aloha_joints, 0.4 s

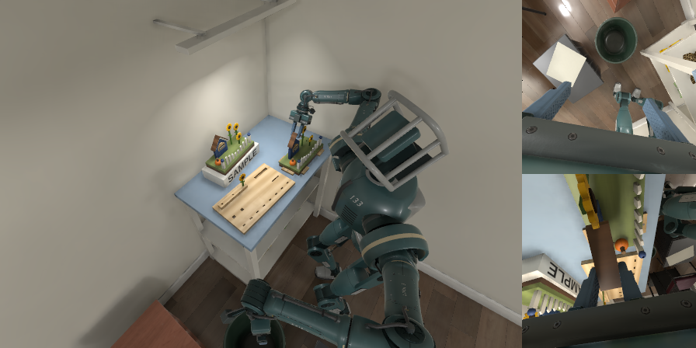R joints 71 129 -78 107 -54 76 -74, 214 -536 181, 28 35 -89, -75 66 3, 29. L joints -38 129 37 96 119 -80 28, 459 340 239, 0 0 -100, 0 -100 0, 110. Torso joints 411. Base. Camera 427 508 1060, 0 -66 -75, -100 7 -6
[-0.657, 2.250, 0.647, 1.673, 2.082, -1.403, 0.481, 1.00, 1.244, 2.244, -1.367, 1.867, -0.935, 1.332, -1.284, 0.26, 0.411, 0.000, 0.000, 0.000]

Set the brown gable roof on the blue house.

[-0.657, 2.250, 0.646, 1.673, 2.082, -1.403, 0.481, 1.00, 1.246, 2.226, -1.404, 1.854, -0.946, 1.298, -1.303, 0.00, 0.411, 0.000, 0.000, 0.000]
